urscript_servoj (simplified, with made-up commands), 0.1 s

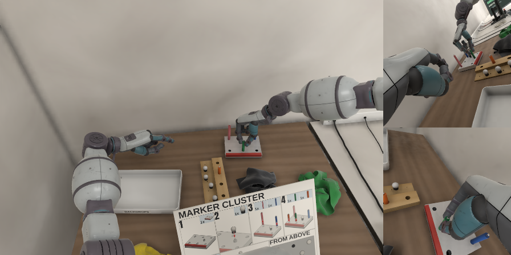R joints 94 36 -110 73 105 -26 -4, 810 -131 80, -13 16 -98, 82 57 -2, 0, tips 22 44 153, 24 71 155, 9 56 78. L joints 55 26 -16 54 96 -77 -83, 824 250 121, 16 -47 -87, -27 83 -49, 0, tips 44 -96 117, 40 -136 150, 8 -50 80. Torso joints 531. Base. Camera 28 240 931, 73 -14 -66, -24 -97 -6
right: servoj([1.6418, 0.6279, -1.9249, 1.2747, 1.8331, -0.4518, -0.0705])
right: rq_move(255)
right: set_thumb([0.022, 0.044, 0.153])
right: set_index([0.024, 0.071, 0.155])
right: set_middle([0.009, 0.056, 0.078])
left: servoj([0.9534, 0.4535, -0.2766, 0.9453, 1.6675, -1.3363, -1.4507])
left: rq_move(255)
left: set_thumb([0.044, -0.096, 0.117])
left: set_index([0.040, -0.136, 0.150])
left: set_middle([0.008, -0.050, 0.080])
set_torso([0.531])
set_base([0.000, 0.000, 0.0000])

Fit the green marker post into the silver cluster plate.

right: servoj([1.6327, 0.6249, -1.9205, 1.2668, 1.8342, -0.4500, -0.0774])
right: rq_move(254)
right: set_thumb([0.024, 0.055, 0.150])
right: set_index([0.026, 0.060, 0.151])
right: set_middle([0.009, 0.056, 0.079])
left: set_thumb([0.044, -0.095, 0.117])
set_base([0.000, 0.000, 0.0001])
